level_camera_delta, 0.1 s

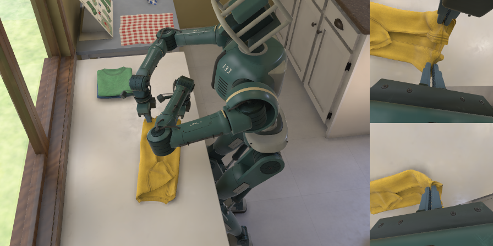R -153 1178 1155, 12 99 4, 4 -4 100, 3. L -43 1178 1149, -21 98 5, 4 -4 100, 6. Base. Camera 2053, 0 72 69, 100 0 0

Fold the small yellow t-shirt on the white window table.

R499500512500500500497 L498500512500500500499 B499511500
